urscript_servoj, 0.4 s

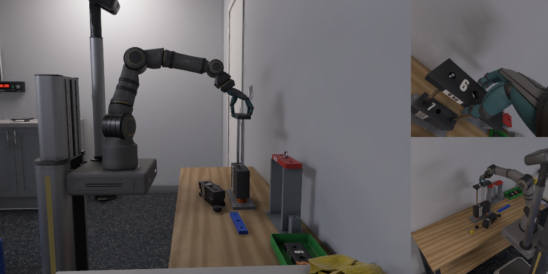R joints -68 14 -60 94 3 43 15, 535 109 367, 1 0 -100, 100 -8 1, 43, tips 13 12 104, 20 67 105, 5 70 105. Torso joints 528. Base. Camera 351 -1188 438, 3 99 -13, 100 -3 0
servoj([-1.1840, 0.2470, -1.0510, 1.6358, 0.0570, 0.7449, 0.2641])
rq_move(118)
set_thumb([0.013, 0.012, 0.104])
set_index([0.020, 0.067, 0.105])
set_middle([0.005, 0.070, 0.105])
set_torso([0.528])
set_base([0.000, 0.000, 0.0000])

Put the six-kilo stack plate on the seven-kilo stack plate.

servoj([-1.1801, 0.2489, -1.0459, 1.6621, 0.0602, 0.7163, 0.2635])
rq_move(165)
set_thumb([0.016, 0.056, 0.086])
set_index([0.019, 0.045, 0.100])
set_middle([0.004, 0.044, 0.097])
set_base([0.000, 0.000, -0.0001])
